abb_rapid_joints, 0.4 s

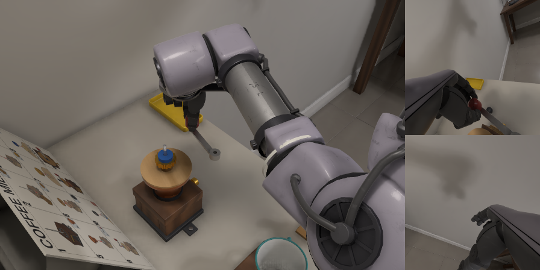R joints -43 117 121 20 -28 99, 487 -386 1170, 0 0 -100, 100 0 0, 96, tips 15 -12 123, 26 105 124, 5 106 125, -16 106 122, -40 102 103. L joints -18 33 115 42 -58 -19, 383 349 965, 0 0 -100, -87 49 0, 19, tips 15 -29 124, 22 -64 125, 5 -63 125, -12 -43 55, -28 -40 51. Torso joints 725. Base. Camera -80 621 1455, 60 -38 -70, -52 -85 2
T_ROB_R: MoveAbsJ [-42.5,116.7,121.0,20.3,-27.7,99.0], vmax, fine, tool0;
T_ROB_R: g_MoveTo 96.0;
T_ROB_R: Set_thumb [15.0,-12.0,123.1];
T_ROB_R: Set_index [25.9,105.4,124.4];
T_ROB_R: Set_middle [5.0,106.3,125.3];
T_ROB_R: Set_ring [-16.1,106.2,121.7];
T_ROB_R: Set_little [-39.7,102.0,103.2];
T_ROB_L: MoveAbsJ [-18.0,32.6,114.6,42.4,-57.7,-19.1], vmax, fine, tool0;
T_ROB_L: g_MoveTo 19.0;
T_ROB_L: Set_thumb [14.6,-29.3,123.9];
T_ROB_L: Set_index [22.0,-63.9,125.2];
T_ROB_L: Set_middle [5.0,-62.6,125.2];
T_ROB_L: Set_ring [-11.8,-42.8,55.4];
T_ROB_L: Set_little [-27.6,-39.6,51.4];
Set_torso [725.0];
Set_base [0.0,0.0,0.0];

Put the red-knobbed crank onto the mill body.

T_ROB_R: MoveAbsJ [-42.5,116.8,121.1,20.3,-27.8,99.0], vmax, fine, tool0;
T_ROB_L: MoveAbsJ [-16.2,44.0,111.6,43.0,-52.9,-2.0], vmax, fine, tool0;
T_ROB_L: g_MoveTo 4.2;
T_ROB_L: Set_thumb [16.8,-47.6,118.4];
T_ROB_L: Set_index [21.0,-54.0,122.3];
T_ROB_L: Set_middle [5.0,-53.7,121.8];
T_ROB_L: Set_ring [-11.6,-42.4,55.8];
T_ROB_L: Set_little [-27.2,-38.8,52.0];
Set_base [0.1,0.1,0.0];
